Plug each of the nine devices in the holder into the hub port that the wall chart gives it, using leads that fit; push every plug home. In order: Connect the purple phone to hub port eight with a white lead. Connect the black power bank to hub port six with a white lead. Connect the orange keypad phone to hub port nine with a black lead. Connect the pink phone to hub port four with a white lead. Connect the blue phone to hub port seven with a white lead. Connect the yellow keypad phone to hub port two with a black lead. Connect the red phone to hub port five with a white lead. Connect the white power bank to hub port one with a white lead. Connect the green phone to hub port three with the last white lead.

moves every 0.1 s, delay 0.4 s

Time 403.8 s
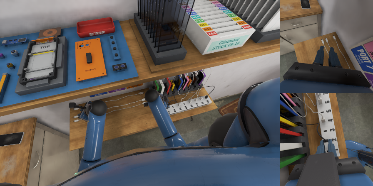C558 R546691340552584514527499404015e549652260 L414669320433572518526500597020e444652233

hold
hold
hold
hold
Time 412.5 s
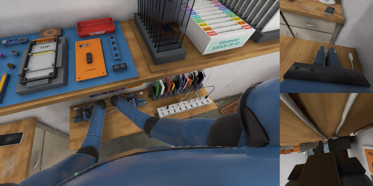C558 R510705355580556523473500596023e516640291 L389705321417550476473500596019e442647260

hold
R500501500500500500477 L500500500500500500481
hold
hold
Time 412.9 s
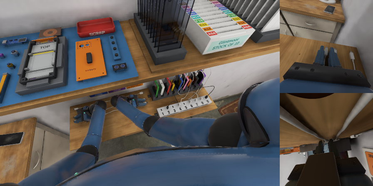C558 R510706355580556523473499596023e515640292 L389706322417550476473500596019e442647261

hold
hold
hold
hold
hold
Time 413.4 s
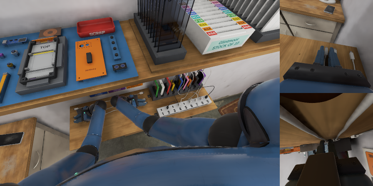C558 R510706355580555523473500596015e515640292 L389706322417550477473500596012e442647261

R500496500500499500500 L501496500
R501490498 L504490499500500499500
R504482494502501501500 L510481499501500497500
R507475490506502503500 L517474500502500494500
R512473487511502506500 L526471502503500489500
